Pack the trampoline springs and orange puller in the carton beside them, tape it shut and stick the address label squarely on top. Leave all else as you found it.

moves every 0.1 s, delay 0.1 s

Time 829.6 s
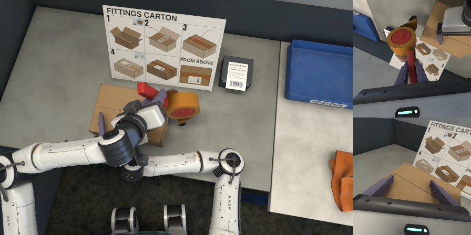C574 R449720323473548583595500531128e540707271 L488677320527567569411545492022e401660266

L520509497504512513500
L520509497503511512500
L517508497502510511500
L511504498502507507500
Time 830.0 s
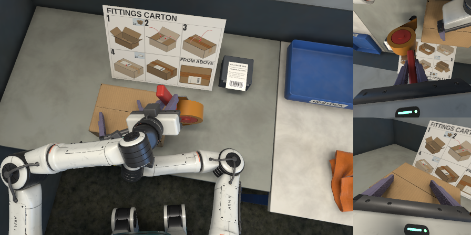C574 R449720323473548583595500531128e540707271 L498681318525569568403523512022e411658265

L504502500501503502500
L501500500500501500500
hold
L500499500
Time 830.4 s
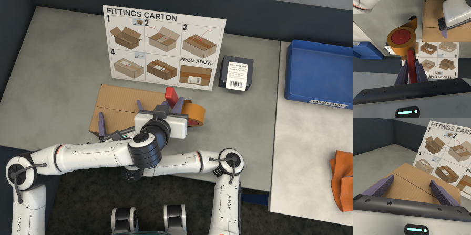C574 R449720323473548583595500531128e540707271 L500682318525569567403518517022e412658265

hold
L499500501500500500500
L497500501
L494500501
L490501502
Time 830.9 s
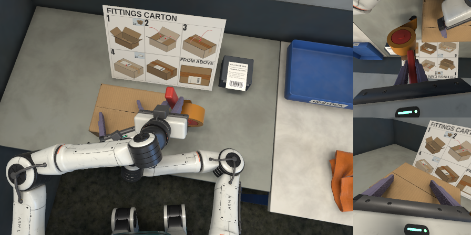C574 R449720323473548583595500531128e540707271 L499682318525570567403517517022e411658265

L488502503
L487501504
L487501503
L489498502
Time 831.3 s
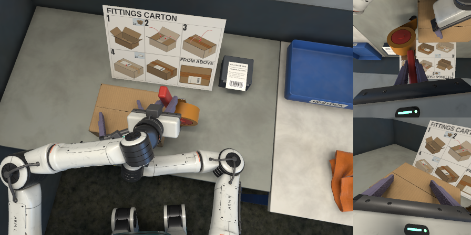C574 R449720323472548583595500531128e540707271 L495683319525570568403517517022e407659265

L491495502
L494490502
L496486502
L497483501
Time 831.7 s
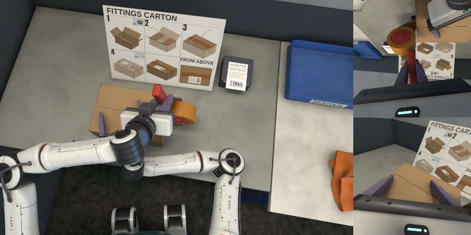C574 R449720323473548583595500531128e540707271 L492680319527569567404521517022e403658265

L496483501
L495485501
L493486502501500502500
L489488503501500501500
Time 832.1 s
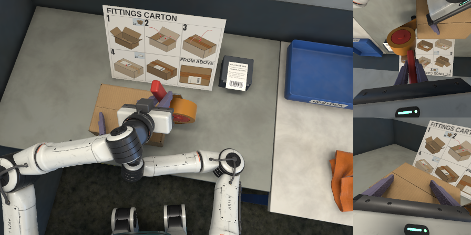C574 R449720323473548583595500531128e540707271 L491674319528569567404521517022e403655264

L484492504500499500500
L478498505499499499500
L475501505499500497500
L472502506499500498500
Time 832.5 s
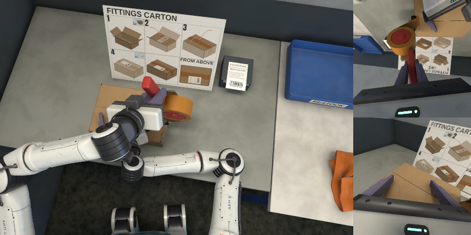C574 R449720323472548583595500531128e540707271 L486670320531568567405526517022e398656264

L476505505499499500500
L488505503
L496505502
hold
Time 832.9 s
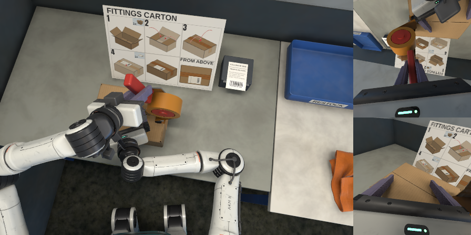C574 R449720323472548583595500531128e540707271 L477670321534567566406531516022e389658264

hold
R501504501
R502499499497500499472
R504495493e502490502
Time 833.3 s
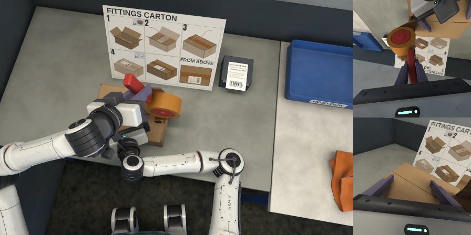C574 R449720323473549583595500531128e540707271 L477670322534567566406531516022e389658263

R506493486499501500460e504484503
R507496480500501500460e505487502 Le502504502
R507499477500500500460e505490501
R507501476499500500460e505486502
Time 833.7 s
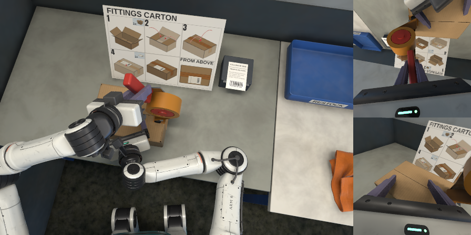C574 R451718316473549583595500531100e541702272 L477670322534567566406531516022e389659264

R507501477499500499460e505483503 L499505501
R505505483500500499460e502485502 L494505502500501501500
R503509489500500500460e502488501 L487505503500501499500
R501510495499500500460e501495500 L477506504499500497500
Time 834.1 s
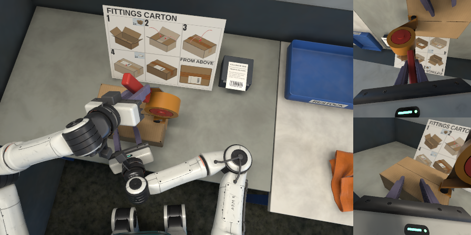C574 R454720307473549583595500531035e544695273 L474670322535566566407533517022e386661264

R501509499499500500465e502499500 L468506505498500495500
R500510500e501502500 L460507507498500494500
Re500503500 L455508509498500492500
L453509510498500491500
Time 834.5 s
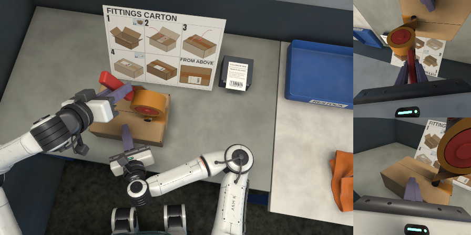C574 R454720306472548583595501531000e544694273 L461671324542564565411542516022e375667261

R501510500 L453510510498500491500
L453511509498499492500
L453511509498499492500
L454512509498500492500
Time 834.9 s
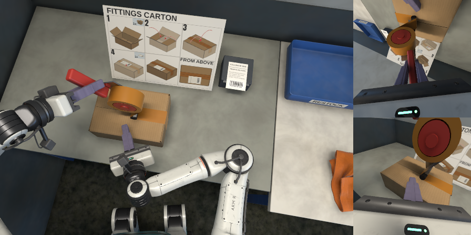C574 R454720306472548583595501531000e544694273 L440674328552558563419557515022e357678253

L454512510498500492500
L455512510499499492500
L457512509499499493500
L459511508499500495500
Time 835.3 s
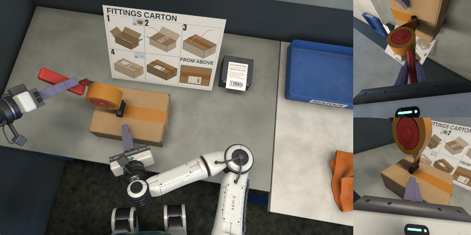C574 R454720306472548583595501531000e544694273 L421678332561550561430570513022e345688242

L462509508499500497500
L463509508499499498500
L464509508499499498500
L466509507499499498500
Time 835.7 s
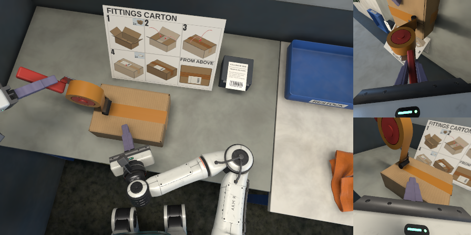C574 R454720306472548583595501531000e544694273 L404681335566546560436576512022e341692236

L470508506500500499500
L475507505500500500500
L480506505500499501500
L488507504500499502500
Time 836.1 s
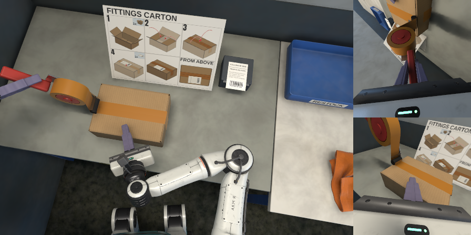C574 R454720306472548584595501531000e544694273 L392683337568542560441580511022e339694233

L496506503
L502504501
L505506500
L506508499500500497500e497501495
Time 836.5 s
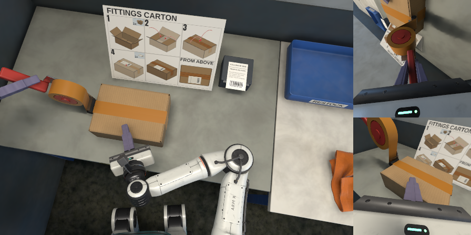C574 R454720306472548584595501531000e544694273 L390688337566545560438577511022e339695232

L507510499e498504496
L506511500e499506497
L505513500
L505514500
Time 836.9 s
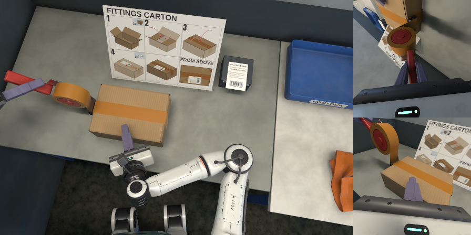C574 R454720306472548583595501531000e544694273 L390692337565545561437577511022e338696230

L506511500499501496500
L511502499499501500500
L516494498500500504500
L520488497501501506500
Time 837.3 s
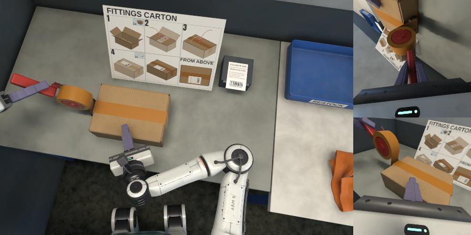C574 R454720306472548584595501531000e544694273 L392696337563548561433573511022e337697229

L521486497501501507500
L519485498501500507500
L514486498502501505500
L500487500501501501500
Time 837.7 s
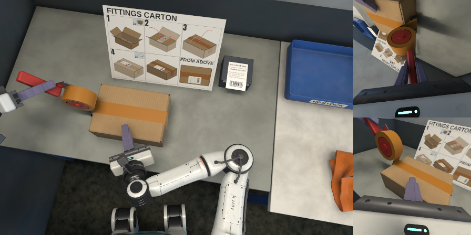C574 R454720306473548584595501531000e544694273 L399691336554556562422561513022e339692233

L486488503
L476490505
L476490505
L483492504
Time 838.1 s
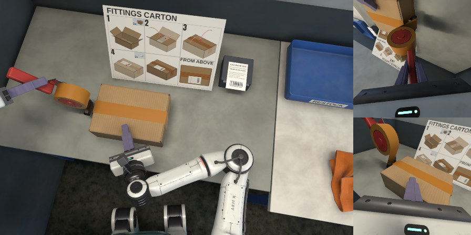C574 R454720306472548584595501531000e544694273 L393687337555556562422561514022e340690234

L491495502
L496498501
hold
hold
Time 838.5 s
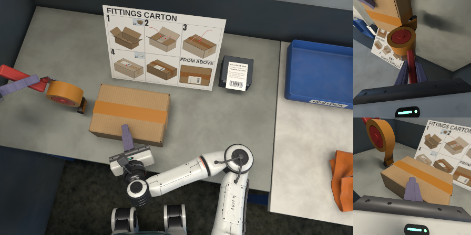C574 R454720306472548584595501531000e544694273 L389685337555556562422560514022e340689234

hold
R501503500 L495494502
R501495500 L487487503
R500483501 L480478503
R499471500e497477502 L476473504500499499500
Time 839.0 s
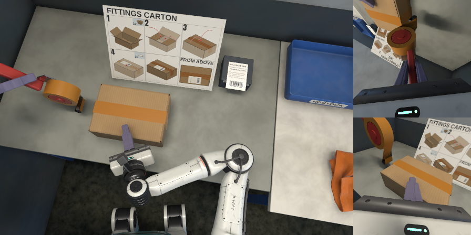C574 R454718306473550582595500531000e544691273 L385682338555557562422560514022e341686236

R500467500 L478476504499496496500
R501469501499500501500e501473499 L484483503498493493500
R506477504496501507500 L492492503497490491500
R514483508493502513510 L497498502495488488500
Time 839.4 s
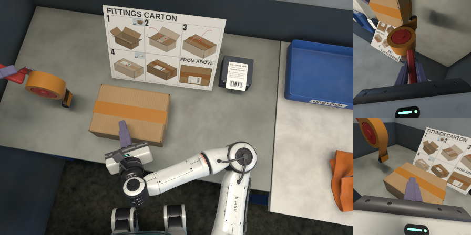C574 R454706306473550582595501531000e544683273 L377674340554555563424564509022e342683238

R525487516492503516507 L501503502494487487500
R533488522493504517510 L501505502494487487500
R538490525493505517500 L503508502494487487500
R541492526494505517515 L503509502494487486500
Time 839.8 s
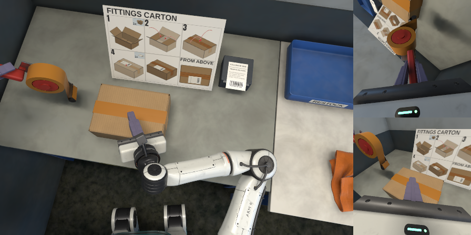C574 R464699313465552578593526525000e560686267 L376675341550552569436576489022e340685235

R541495527495506518500e543514469 L504511502494488486500
R540499526496507517516e537511469 L505513502495487487500
R539503524496507517500 L506515503495487487500
R539507522496507517505 L505516503494487486500
